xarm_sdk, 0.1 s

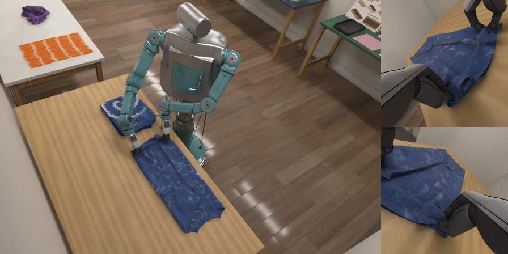R 537 -160 17, 0 0 -100, 61 79 0, 4, tips 15 41 122, 16 59 124, 4 60 125. L 369 -35 17, 0 0 -100, -82 -57 0, 0, tips 16 -42 122, 18 -58 125, 4 -57 124. Base. Camera 1516 328 1504, -66 -12 -75, -30 95 12
right.set_servo_cartesian([537.2, -159.6, 17.4, 179.9, -0.1, 142.2])
right.set_gripper_position(34)
right.move_thumb(15.0, 40.7, 121.8)
right.move_index(15.8, 59.4, 124.2)
right.move_middle(4.0, 59.6, 124.6)
left.set_servo_cartesian([368.5, -34.8, 17.2, -180.0, -0.2, -55.1])
left.set_gripper_position(4)
left.move_thumb(16.4, -42.0, 122.4)
left.move_index(18.1, -58.5, 124.9)
left.move_middle(4.3, -56.6, 123.8)
base.move(0.0, 0.0, 0.0)

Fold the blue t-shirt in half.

right.set_servo_cartesian([536.9, -160.1, 14.0, 180.1, -0.2, 142.1])
right.set_gripper_position(0)
right.move_thumb(18.9, 66.9, 108.7)
right.move_index(19.4, 38.6, 115.5)
right.move_middle(4.8, 50.3, 120.4)
left.set_servo_cartesian([368.6, -33.3, 14.0, -180.1, 0.1, -55.0])
left.set_gripper_position(0)
left.move_thumb(19.4, -70.0, 107.4)
left.move_index(19.6, -36.4, 115.5)
left.move_middle(4.9, -48.5, 119.9)
base.move(0.0, 0.1, 0.0)
